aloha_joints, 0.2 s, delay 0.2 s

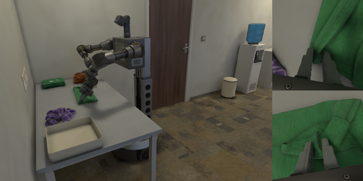R joints 82 34 -125 127 -51 -68 -9, 475 -228 817, 65 3 -76, -1 -100 -5, 18. L joints 88 17 -124 103 -42 -42 76, 574 106 809, 55 -13 -82, -83 -1 -56, 18. Torso joints 735. Base. Camera 835 1636 1454, -44 -82 -36, -88 48 -2
[1.530, 0.288, -2.169, 1.790, -0.729, -0.725, 1.318, 0.17, 1.438, 0.597, -2.184, 2.218, -0.888, -1.185, -0.149, 0.16, 0.735, 0.000, 0.000, 0.000]

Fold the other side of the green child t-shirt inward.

[1.531, 0.295, -2.161, 1.811, -0.744, -0.728, 1.344, 0.22, 1.446, 0.580, -2.188, 2.235, -0.950, -1.192, -0.072, 0.20, 0.735, 0.000, 0.000, 0.000]
